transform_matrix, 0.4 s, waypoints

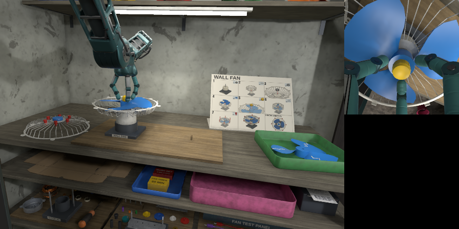R 360 386 174, 0 0 -100, 73 -68 0, 51, tips 0 -34 153, 30 17 153, -29 17 152. Base. Camera 13 -514 370, 53 81 -27, 84 -54 5
matrix: 0.680 0.733 0.001 0.360 0.733 -0.680 0.001 0.386 0.001 0.000 -1.000 0.174; gripper: 0.051; thumb: 0.000 -0.034 0.153; index: 0.030 0.017 0.153; middle: -0.029 0.017 0.152
base: 0.000 0.000 0.000

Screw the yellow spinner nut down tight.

matrix: 0.422 0.907 0.002 0.359 0.907 -0.422 -0.001 0.385 0.000 0.002 -1.000 0.175; gripper: 0.040; thumb: 0.000 -0.029 0.152; index: 0.024 0.014 0.152; middle: -0.024 0.015 0.151
